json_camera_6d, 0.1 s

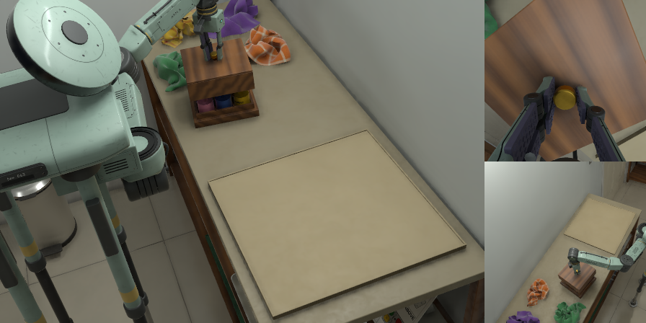R -90 -344 2077, 11 75 65, 92 17 -36, 26. Base. Camera 1290, -12 -75 -65
{"arm": {"position": [-0.090, -0.344, 2.077], "rotation": [0.385, -0.632, 0.672, 0.916, 0.174, -0.362], "gripper": 0.026}, "base": [0.000, 0.000, 0.000]}

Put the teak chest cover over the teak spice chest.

{"arm": {"position": [-0.087, -0.339, 2.083], "rotation": [0.384, -0.637, 0.668, 0.917, 0.176, -0.358], "gripper": 0.000}, "base": [0.000, 0.000, 0.000]}
